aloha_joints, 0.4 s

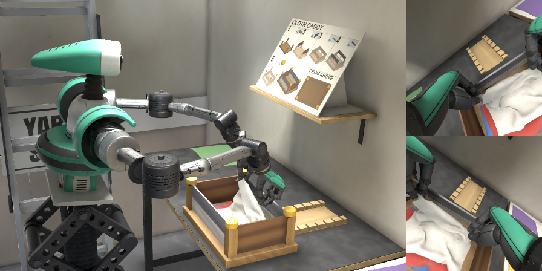R joints 93 81 -86 104 -96 62 -155, 506 -368 947, -17 12 -98, 99 2 -17, 0, tips 15 39 125, 24 51 126, 6 51 125, -10 40 66, -21 39 60. L joints 95 -12 -85 60 63 -82 74, 517 -201 952, -22 -7 -97, -98 2 22, 0, tips 14 -40 125, 24 -49 125, 7 -52 127, -10 -43 56, -22 -42 51. Torso joints 241. Base. Camera -215 -1569 1660, 37 87 -34, 92 -38 2
[1.653, -0.207, -1.491, 1.048, 1.104, -1.424, 1.283, 0.00, 0.014, -0.040, 0.125, 0.024, -0.049, 0.125, 0.007, -0.052, 0.127, -0.010, -0.043, 0.056, -0.022, -0.042, 0.051, 1.618, 1.417, -1.499, 1.808, -1.671, 1.083, -2.698, 0.00, 0.015, 0.039, 0.125, 0.024, 0.051, 0.126, 0.006, 0.051, 0.125, -0.010, 0.040, 0.066, -0.021, 0.039, 0.060, 0.241, 0.000, 0.000, 0.000]

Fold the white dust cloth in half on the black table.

[1.681, -0.179, -1.494, 1.144, 1.067, -1.452, 1.352, 0.00, 0.020, -0.083, 0.100, 0.017, -0.029, 0.115, 0.003, -0.029, 0.112, -0.011, -0.043, 0.056, -0.021, -0.042, 0.051, 1.605, 1.463, -1.501, 1.865, -1.696, 1.030, -2.678, 0.00, 0.018, 0.066, 0.112, 0.020, 0.037, 0.119, 0.005, 0.038, 0.118, -0.010, 0.040, 0.063, -0.020, 0.039, 0.057, 0.241, 0.000, 0.000, 0.000]
